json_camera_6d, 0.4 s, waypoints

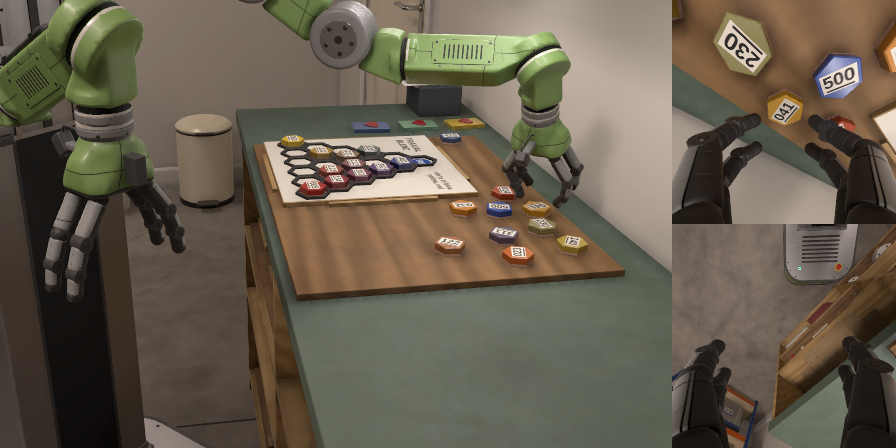R -246 41 912, -2 92 40, 59 -32 74, 126, tips 18 -74 147, 18 74 147, -18 74 147, -18 -74 147. L 359 -60 1397, 19 75 63, -81 -24 53, 52, tips 18 34 147, 18 -34 147, -18 -34 146, -18 34 146. Base. Camera 554, 2 -92 -40
{"right": {"position": [-0.246, 0.041, 0.912], "rotation": [-0.807, -0.251, 0.536, 0.591, -0.315, 0.743], "gripper": 0.126, "thumb": [0.018, -0.074, 0.147], "index": [0.018, 0.074, 0.147], "middle": [-0.018, 0.074, 0.147], "ring": [-0.018, -0.074, 0.147]}, "left": {"position": [0.359, -0.060, 1.397], "rotation": [-0.552, 0.614, -0.565, -0.813, -0.244, 0.529], "gripper": 0.052, "thumb": [0.018, 0.034, 0.147], "index": [0.018, -0.034, 0.147], "middle": [-0.018, -0.034, 0.146], "ring": [-0.018, 0.034, 0.146]}, "base": [0.000, 0.000, 0.000]}

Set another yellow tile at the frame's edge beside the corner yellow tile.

{"right": {"position": [-0.246, 0.041, 0.912], "rotation": [-0.807, -0.250, 0.536, 0.591, -0.316, 0.742], "gripper": 0.126, "thumb": [0.018, -0.074, 0.147], "index": [0.018, 0.074, 0.147], "middle": [-0.018, 0.074, 0.147], "ring": [-0.018, -0.074, 0.147]}, "left": {"position": [0.357, -0.055, 1.399], "rotation": [-0.552, 0.614, -0.564, -0.813, -0.244, 0.529], "gripper": 0.050, "thumb": [0.018, 0.032, 0.147], "index": [0.018, -0.032, 0.147], "middle": [-0.018, -0.032, 0.146], "ring": [-0.018, 0.032, 0.146]}, "base": [0.000, 0.000, 0.000]}
